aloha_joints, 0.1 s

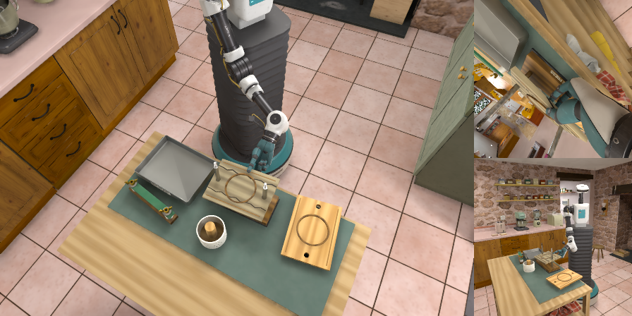R joints 25 -3 57 -68 -61 -101, 576 -370 115, 55 -82 18, 2 -21 -98, 6, tips 16 40 124, 21 62 125, 0 59 124, -10 43 56, -22 42 50. Torso joints 448. Base. Camera 1086 -669 1167, -47 23 -85, 52 86 -5
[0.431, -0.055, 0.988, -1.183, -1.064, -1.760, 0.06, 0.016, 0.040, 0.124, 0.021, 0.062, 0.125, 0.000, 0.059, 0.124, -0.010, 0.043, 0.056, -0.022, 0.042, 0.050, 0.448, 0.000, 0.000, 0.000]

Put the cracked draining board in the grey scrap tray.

[0.427, -0.063, 1.096, -1.159, -1.105, -1.858, 0.00, 0.017, 0.082, 0.098, 0.020, 0.041, 0.116, 0.005, 0.041, 0.114, -0.010, 0.044, 0.055, -0.022, 0.042, 0.050, 0.448, 0.000, 0.000, 0.000]
